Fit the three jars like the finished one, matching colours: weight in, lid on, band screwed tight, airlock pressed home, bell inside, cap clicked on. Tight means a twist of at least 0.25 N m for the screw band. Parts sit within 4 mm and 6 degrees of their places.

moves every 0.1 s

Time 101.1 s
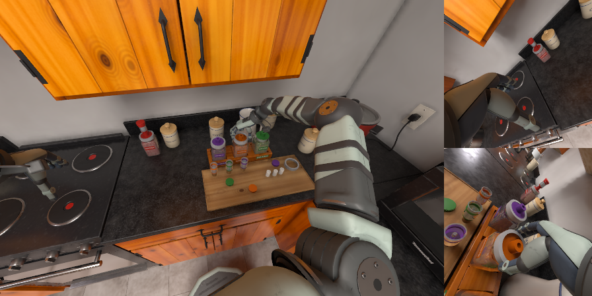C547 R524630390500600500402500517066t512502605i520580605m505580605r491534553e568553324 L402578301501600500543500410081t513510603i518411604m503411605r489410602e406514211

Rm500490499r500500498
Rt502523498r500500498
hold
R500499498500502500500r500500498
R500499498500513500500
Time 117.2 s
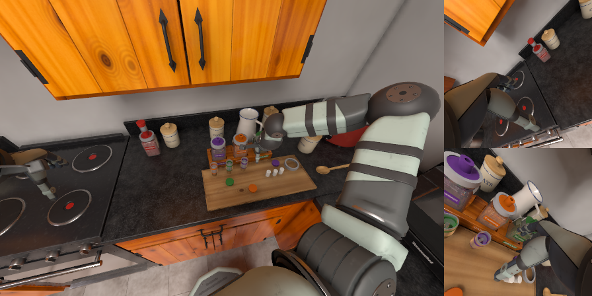C547 R541629364500600500513500599081t512489603i520589604m506590605r492534556e584540310 L402578301501600501543500410081t513510603i518411604m503411605r489410602e406514211

R529512504500483500500
R528512504500483499500
R524510503500484499500e535540478
R519509502500486500500e524531482
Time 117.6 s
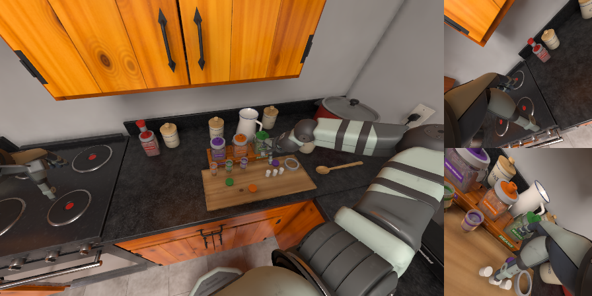C547 R551634366500600500490500600081t512489603i520589604m506590605r492534556e603556300 L402578301501600500543500410081t513510603i518411604m503411605r489410602e405514211

R517510502500487500500e506493489
R521510503500486500500e490463497
R526510503500484499500e489468499
R528511503501482500500e493486501
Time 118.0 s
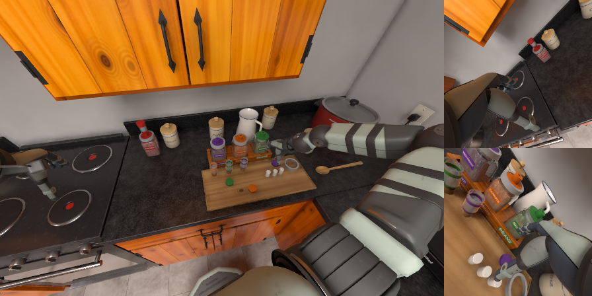C547 R560639368500600500469500595081t512489603i520589604m506590605r492534556e602549297 L402578301501600500543500410081t513510603i518411604m503411605r489410602e405514211

R529513503501482500500e495496504
R529513504500483500500e493500509
R529512504500483500500e492504513
R527512504500483501500e493509514
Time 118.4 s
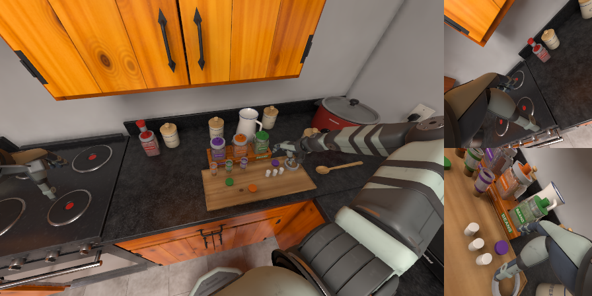C547 R575645370500600500442500581081t512489603i520589604m506590605r492534556e599548300 L402578301501600500543500410081t513510603i518411604m503411605r489410602e405514211

R527512504500482500500e497517513
R527512504501482500500e501523510
R526512503501484501500e503527508
R521511501500488500500e502524506
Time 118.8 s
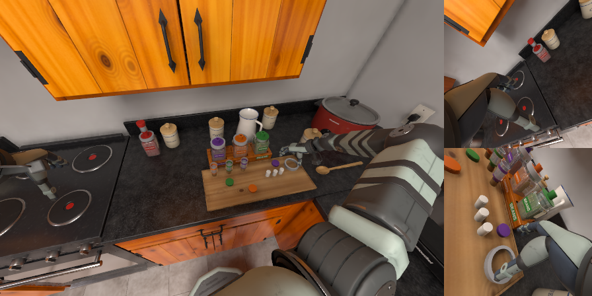C547 R587651372500600500422500563081t512489603i520589604m506590605r492534556e599557305 L402578301501600500543500410081t513510603i518411604m503411605r489410602e405514211

R514509500500493500500
R506504500
R501500499
hold
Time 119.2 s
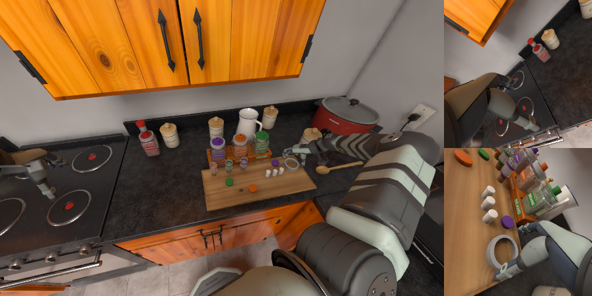C547 R591653373500600500418500557081t512489603i520589604m506590605r492534556e599562306 L402578301501600500543500410081t513510603i518411604m503411605r489410602e405514211

hold
hold
hold
R501507499t500503501i499494501m500496500
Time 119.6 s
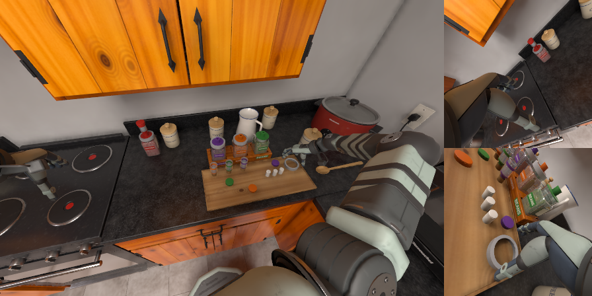C547 R591653373500600500418500558081t512489603i520589604m506590605r492534556e599562306 L402578301501600500543500410081t513510603i518411604m503411605r489410602e405514211

R502514500t500505501i499493501m500495500
R502514499i500493501
R501511499t500504501i500495500m500495500
R500507498t500505500i500496500m500495500
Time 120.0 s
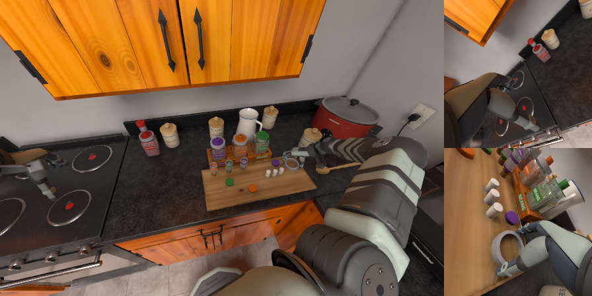C547 R592659373500600500418500557077t512494604i520581606m506585605r492534556e599568307 L402578301501600500543500410081t513510603i518411604m503411605r489410602e405514211

R500503498t500506500i500496500m500495500
Ri500496500m500495500
Rt500498500i500501500m500495500
Rm500495500
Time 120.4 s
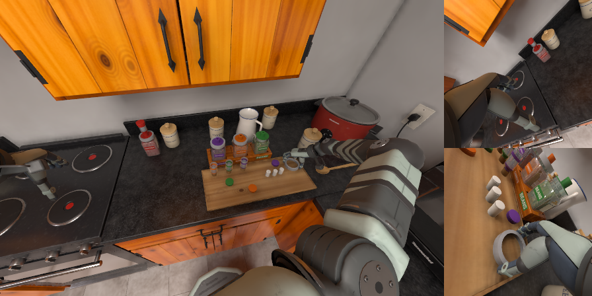C547 R592661373500600500418500557069t512497604i520578605m505580605r492534556e599569307 L402578301501600500543500410081t513510603i518411604m503411605r489410602e405514211

Rt501503501i500499500m499500500
R500498498t501514501i500494500m500498500r500500499
R499492498t501523501i499490501m500494500r500500497
R498483498500499500500t501526499i499488500m500489499
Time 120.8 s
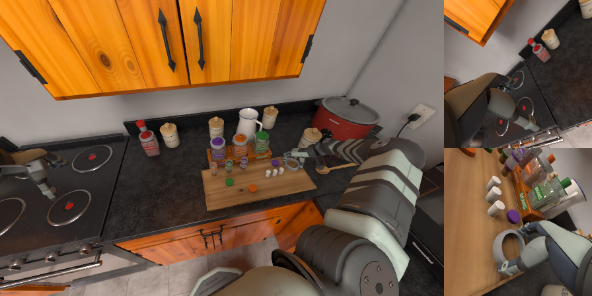C547 R592660373500600500418500558067t513499605i520578605m505579605r492534555e599568307 L402578301501600500543500410081t513510603i518411604m503411605r489410602e405514211

R496469500500497500500t500523499
R493459502500496500500i499487500m500488499r500500498
R488455505500497500500r500500498
R482456507500497499500r500500498
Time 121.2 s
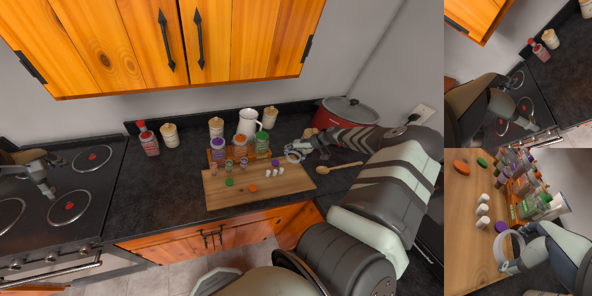C547 R590646374500600500416500554066t512500605i520578605m505578605r492534552e598557306 L402578301501600500543500410081t513510603i518411604m503411605r489410602e405514211

R476459511500496499500
R472463514500496500500r500500498
R469466516500496501500
R467469517500496500500
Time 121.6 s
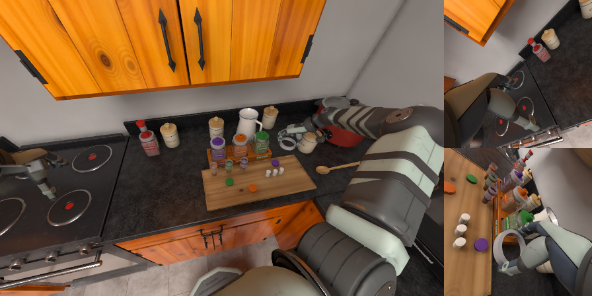C547 R577627381500600500413500549066t512500604i520578605m505578605r492534550e592547308 L402578301501600500543500410081t513510603i518411604m503411605r489410602e406514211

R463476519500497500500r500501498
R460483520500497500500
R460493520500497500500
R463500520501497500500
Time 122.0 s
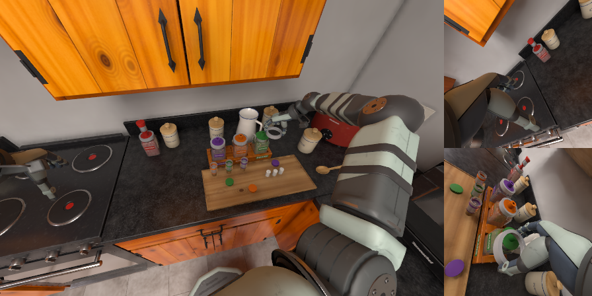C547 R561620391500600500410501544066t512500604i520578605m505578605r492535548e582546315 L402578301501600500543500410081t513510603i518411604m503411605r489410602e406514211

R472503514501497501500r500501499
R483502508
R493500503
R498499499
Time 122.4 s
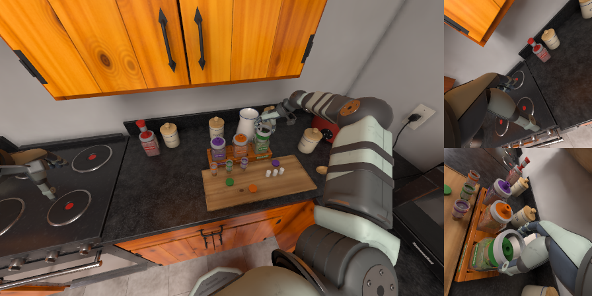C547 R552622396500600500409500542066t512500604i520578605m505578605r492536547e577550319 L402578301501600500543500410081t513510603i518411604m503411605r489410602e406514210

hold
hold
R501505498501500503500
R502510499503500506500
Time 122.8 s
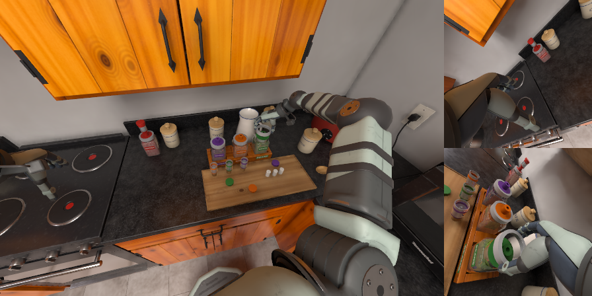C547 R552623396498600501409498542066t512500604i520578605m505578605r492536547e578551320 L402578301501600501543500410081t513510603i518411604m503411605r489410602e406514211

R504510498504500507500
R503508497504500507500
R502507497503500505500
R500505498
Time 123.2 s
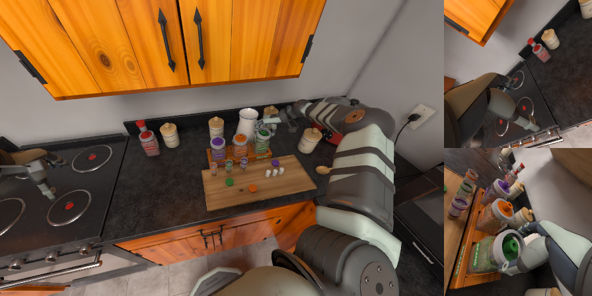C547 R553627396488599506410487541066t512500604i520578605m505578605r492536547e582556318 L402578301500600500543500410081t513510603i518411604m503411605r489410602e405514211

R497503499
R495501500500500499500
R495502500498500497500
R497502499497500494500
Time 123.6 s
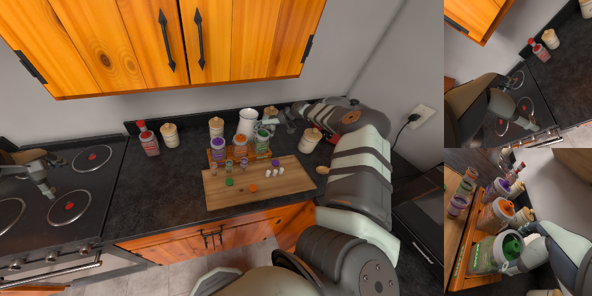C547 R552629396490599505410489541066t512499604i520578605m505578605r492536547e581557320 L402578301501600500543500410081t513510603i518411604m503411605r489410602e406514211

R498502499497500492500
R499502498497500492500
R500501498
R500500498499500499500
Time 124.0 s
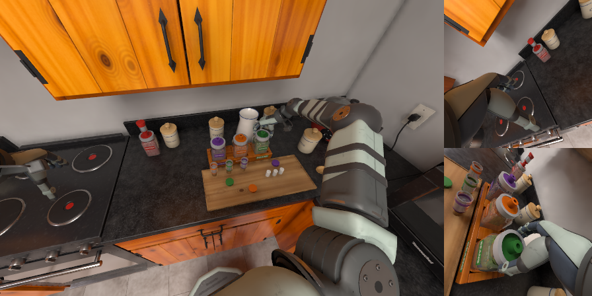C547 R552630397500600501409499542065t512500604i520578605m505577605r492536547e577555321 L402578301501600500543500410081t513510603i518411604m503411605r489410602e406514211

R501500498
hold
R500500498500502500500
R500500498500514499500
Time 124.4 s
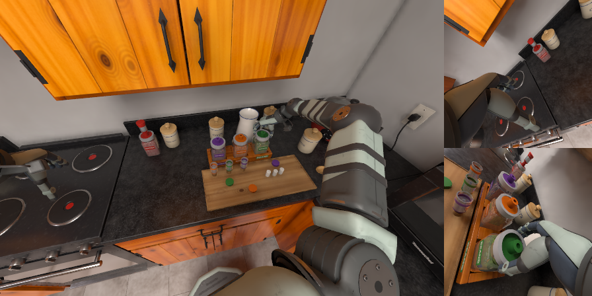C547 R552630396499600500410499543065t511500604i520578605m505578605r492536547e577555321 L402578301501600500543500410081t513510603i518411604m503411605r489410602e406514211

R500500498500527499500t502522500m501490499r500501500
R500500498499536500500e508480488
R501500498499542500500
R501500498499545499500
